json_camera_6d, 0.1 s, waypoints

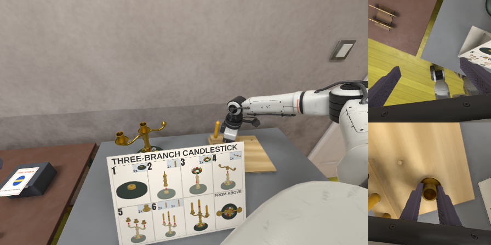R 204 144 734, 1 80 60, -40 55 -73, 29. L -380 94 226, 0 80 60, 79 -37 49, 128. Base. Head -38 37. Camera 595, 0 -80 -60
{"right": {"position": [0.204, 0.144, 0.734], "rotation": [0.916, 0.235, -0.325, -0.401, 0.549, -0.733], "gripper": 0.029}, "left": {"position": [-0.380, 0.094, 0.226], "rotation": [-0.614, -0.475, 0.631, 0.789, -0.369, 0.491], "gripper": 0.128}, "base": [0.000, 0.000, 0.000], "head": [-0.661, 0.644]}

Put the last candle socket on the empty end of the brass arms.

{"right": {"position": [0.202, 0.124, 0.720], "rotation": [0.916, 0.236, -0.325, -0.401, 0.548, -0.734], "gripper": 0.019}, "left": {"position": [-0.380, 0.094, 0.226], "rotation": [-0.614, -0.475, 0.630, 0.789, -0.369, 0.491], "gripper": 0.128}, "base": [-0.001, 0.000, 0.000], "head": [-0.658, 0.644]}
